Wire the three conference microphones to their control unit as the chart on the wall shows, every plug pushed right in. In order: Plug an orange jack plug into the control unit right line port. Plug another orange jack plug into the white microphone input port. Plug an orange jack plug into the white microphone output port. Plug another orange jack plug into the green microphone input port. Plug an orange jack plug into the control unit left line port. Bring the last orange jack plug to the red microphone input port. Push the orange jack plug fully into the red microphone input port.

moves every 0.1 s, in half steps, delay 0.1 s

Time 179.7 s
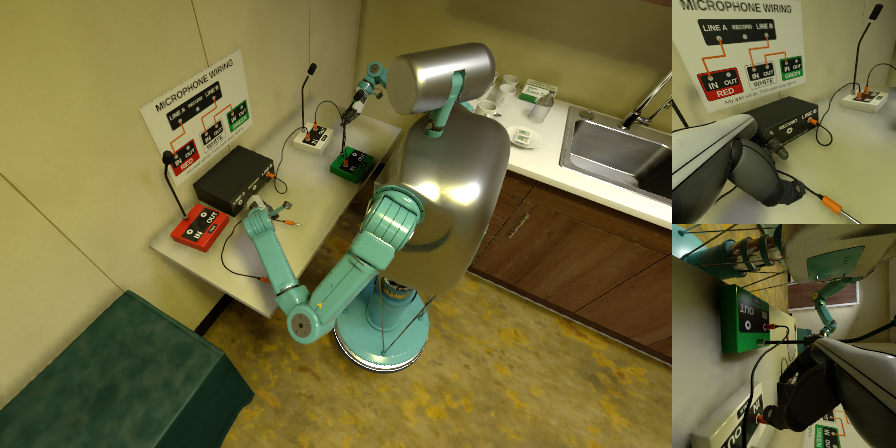C552 R519704544436577498494492400024t515520624i515573626m506544574e603669527 L460709423535583543568509427023t515479624i515427625m506456574e495690325

L521520521496536499500
L519522520496536499500
L518522518496538499500
L516524517496538499500
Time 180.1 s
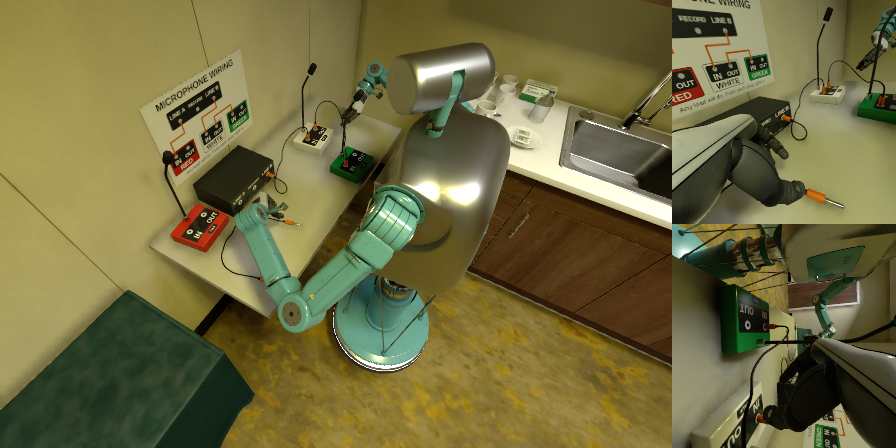C552 R519704544436577498494492400024t515520624i515573626m506544574e603669527 L464714426545584530546507412023t515479624i515427625m506456574e490689332

L516526517498538499500
L514528515498538501500
L513530512496538501500
L512532510496538499500
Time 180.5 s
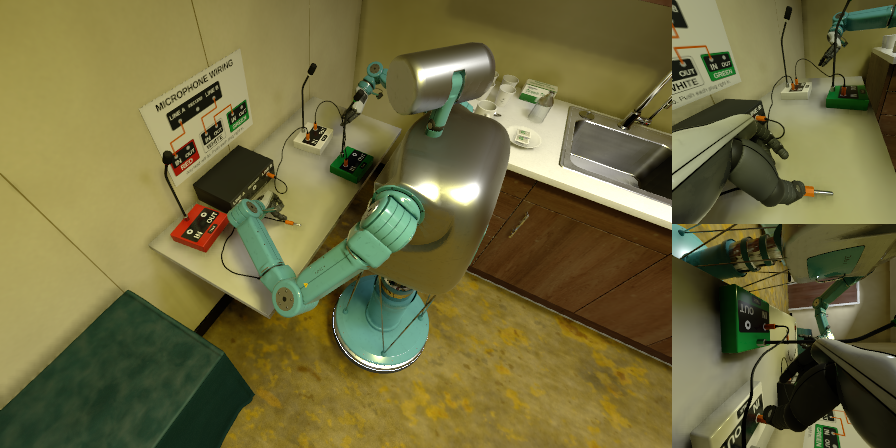C552 R519704544436577498494492400024t515520624i515573626m506544574e603669527 L468719429552584515520505402023t515479624i515427625m506456574e486689341

L508532509496538499500
L507530506496538501500
L505526506496538501500
L505520504496532501500
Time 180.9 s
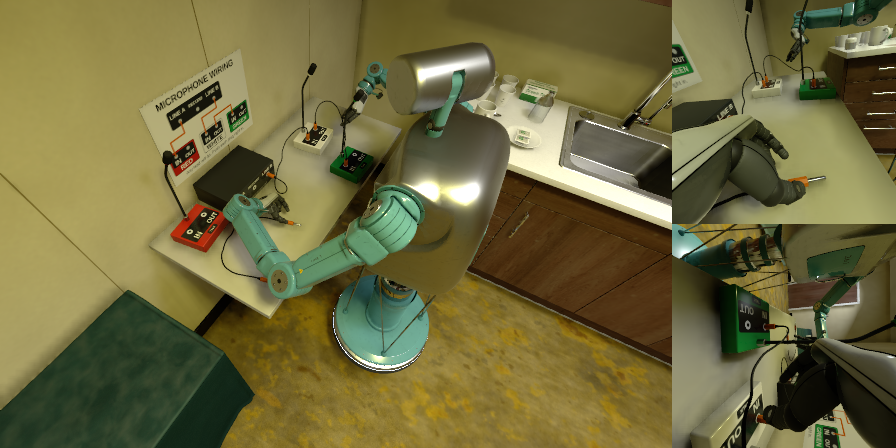C552 R519704544436577498494492400024t515520624i515573626m506544574e603669527 L470726430554584497492502400023t515479624i515427625m506456574e482687353

L503512503496524499500
L502506501498516499500
L500502500
hold
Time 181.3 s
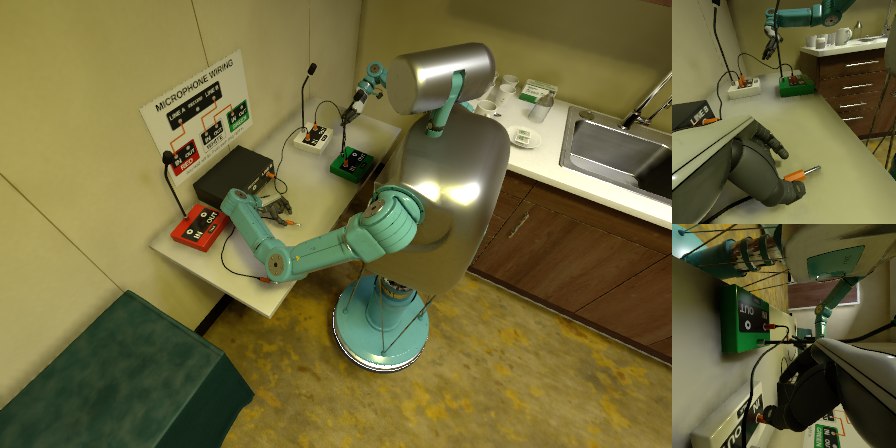C552 R519704544436577498494492400024t515520624i515573626m506544574e603669527 L470728430553584487476501403023t515479624i515427625m506456574e480685358

hold
L499516502t500498500i500502500
L499530502t500495500i500505500
L500530500t500495500
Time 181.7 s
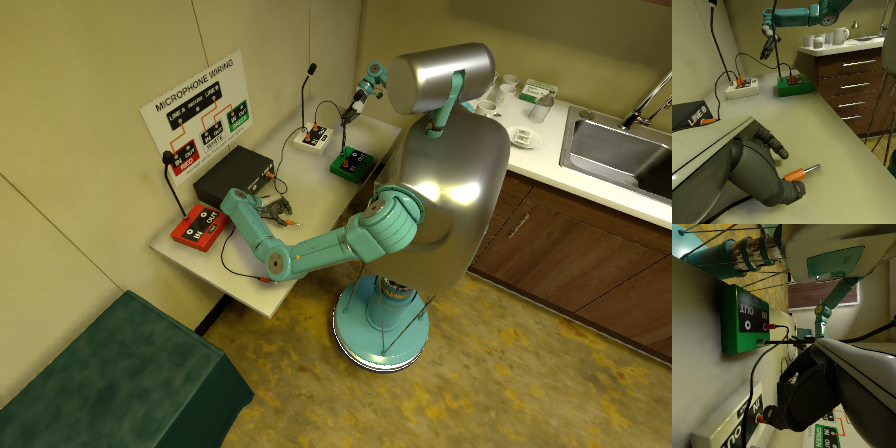C552 R519704544436577498494492400024t515520624i515573626m506544574e603669527 L470730430553584487476500403022t515479624i515428625m506456574e481685359

L500522500t500495500i500505500
L500512500t500496500i500505500
L500506500t500496500i500505500
Lt499495500i500505500
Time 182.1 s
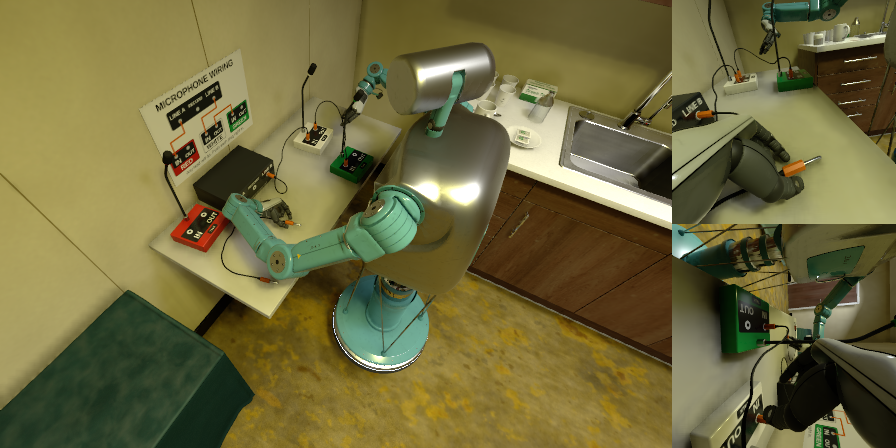C552 R519704544436576498494492400024t515520624i515573626m506544574e603669527 L470734430553584487476500403013t517474625i515434626m506456574e481685360

Lt498495500i500505500
Lt498495500i500506500
Lt498495500i500506500
Lt498494500i500506500
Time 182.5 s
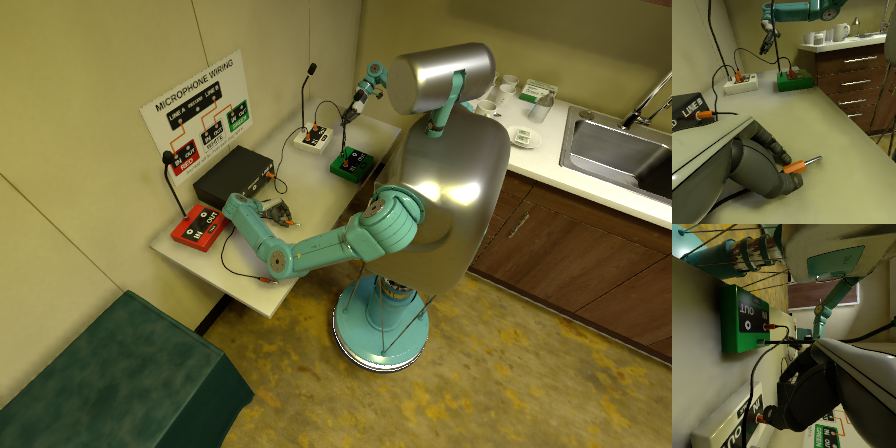C552 R519704544436576498494492400024t515520624i515573626m506544574e603669527 L470734430553584487476500403007t517469625i516439626m506456574e481685360

Lt498493499i501507499
Lt499494498i501506498
Lt499487495i502513495m500500497
Lt500480492i503519492
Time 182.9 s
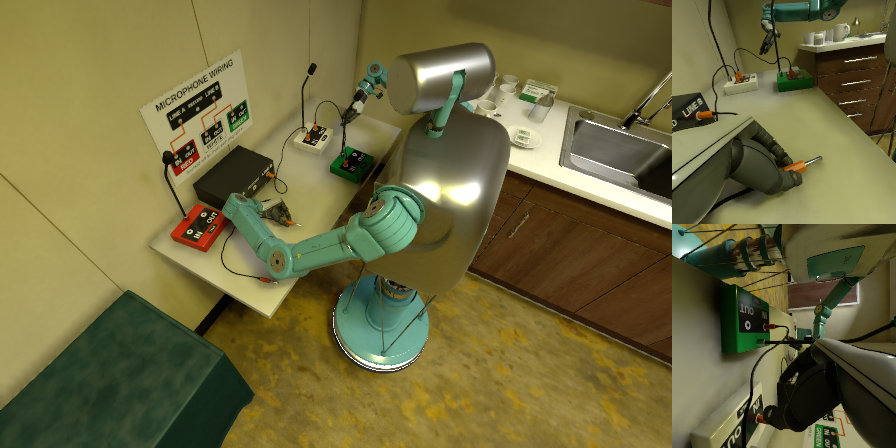C552 R519704544436576498494492400024t515520624i515573626m506544574e603669527 L470734430553584487476500403003t517467625i516442626m506456574e481685360

L501504498498498499500t501478491i504520491m500500497
L499500498499492498500t501478492i504521491m500500497
L499496498497480495500m500500497
L499490498496470493500t501482494i499519492m500500497
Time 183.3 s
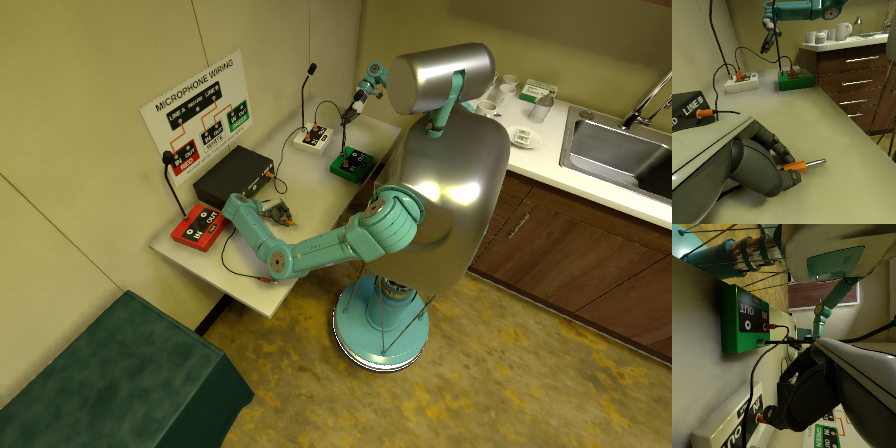C552 R519704544436577498494492400024t515520624i515573626m506544574e603669527 L470734430554583489480500402001t516466624i519442626m506456570e482686358

L497486497496464491500t502488497i501512496m500500497
L493484496497462489500t502490497i501510496m500500497
L492484498497460489500i501510497m500500497
L492484498496460491500m500500497
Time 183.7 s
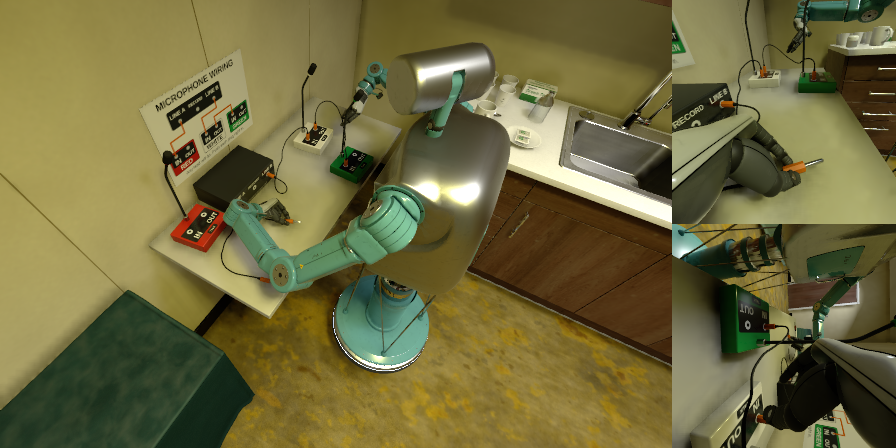C552 R519704544436576498494492400024t515520624i515573626m506544574e603669527 L469731430561579502506497400003t516467625i516442626m506456566e485689350

L490486497496462491500
L488486497496462491500t502489497i502512496m500499498e511502462
L486488498496460491500t502490497i502511496e511502464
L486490498496460491500t501490497
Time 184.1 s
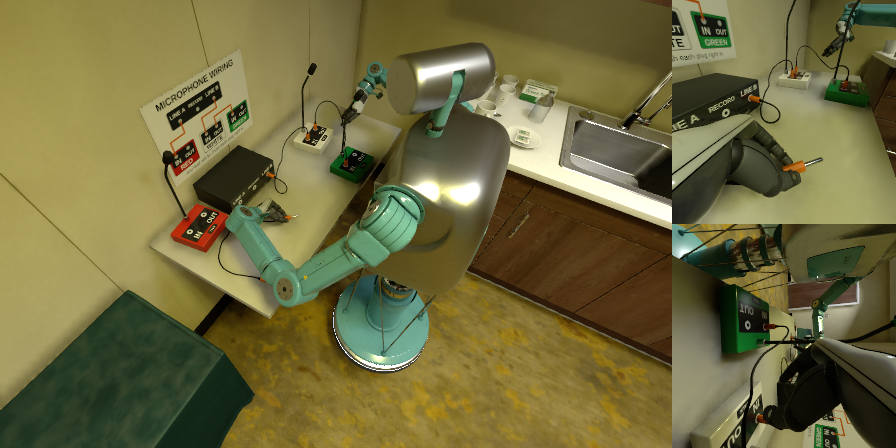C552 R519704544436576498494492400024t515520624i515573626m506544574e603669527 L467727430564575517534493406003t516466624i516442626m506455563e488690342

L486490498496462491500
L484490497496462491500
L484492499496462491500
L484494499496462491500
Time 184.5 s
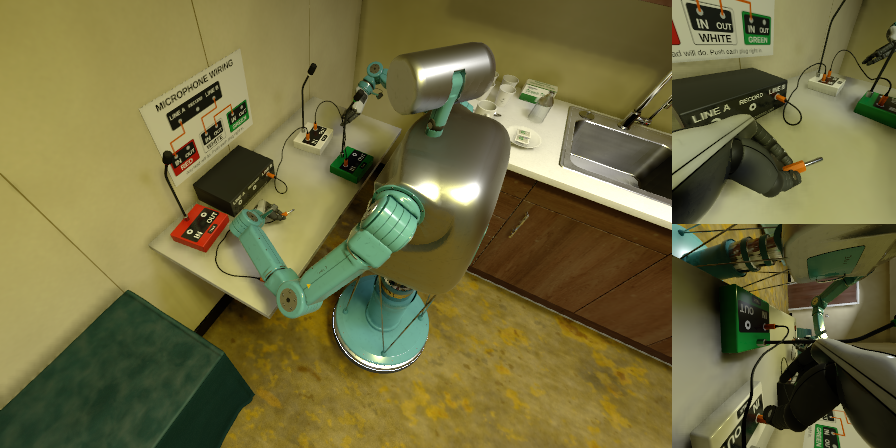C552 R519704544436576498494492400024t515520624i515573626m506544574e603669527 L464725430562571533558488419003t517466624i516442626m506455563e491692336

L485494500496460491500
L485496500495460490500
L484496499495462490500
L484496499496462491500
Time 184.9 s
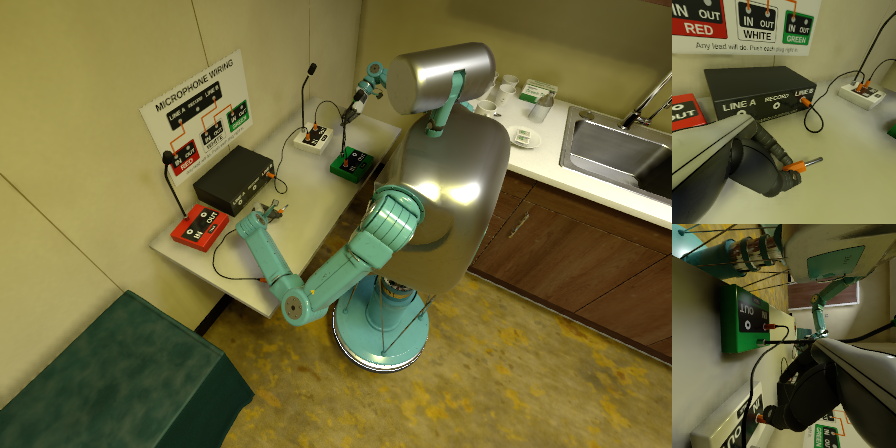C552 R519704544436576498494492400024t515520624i515573626m506544574e603669527 L460724431555569548577481439003t517466624i516442626m506455563e494693333

L485496500496460491500
L485498500496460491500
L485498502496462491500
L485498502497462489500
